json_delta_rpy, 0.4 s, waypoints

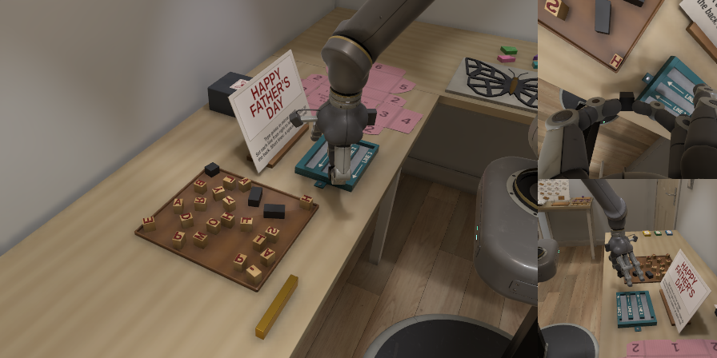R 444 -69 94, 3 -8 -100, 39 -92 9, 16, tips 0 -22 158, 30 111 168, 0 18 161, -30 105 171. Camera 294 713 697, 28 -73 -63, -93 -36 0

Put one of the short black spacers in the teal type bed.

{"arm": {"position": {"x": 26.6, "y": -33.1, "z": -0.8}, "rotation": {"roll": -3.2, "pitch": -1.3, "yaw": -41.2}, "grip": 0.01, "thumb": {"thumb_x": 0.0, "thumb_y": 2.8, "thumb_z": -1.7}, "index": {"index_x": 0.0, "index_y": -2.7, "index_z": 1.8}, "middle": {"middle_x": 0.0, "middle_y": -3.5, "middle_z": -1.9}, "ring": {"ring_x": 0.0, "ring_y": -0.7, "ring_z": 0.2}}}
